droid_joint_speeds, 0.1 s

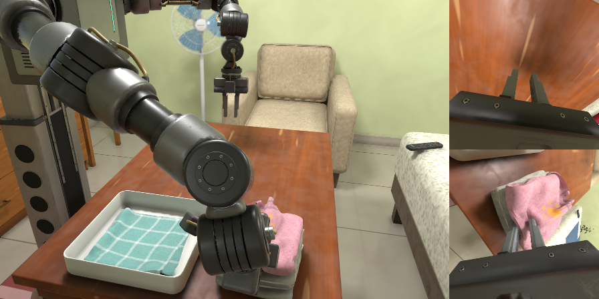R joints 80 43 -125 30 -43 72 110, 592 -498 84, 10 66 -74, 12 73 67, 20. L joints 92 29 -110 110 -63 -4 79, 473 164 101, 0 -14 -99, 100 -2 0, 24. Torso joints 729. Camera 603 -952 510, -12 89 -44, 99 13 0

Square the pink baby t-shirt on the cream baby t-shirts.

[0.02, 0.03, 0.01, 0.04, -0.03, -0.08, -0.05, 0.81, 0.00, 0.00, 0.00, 0.00, 0.00, 0.00, 0.00, 0.78, 0.000]
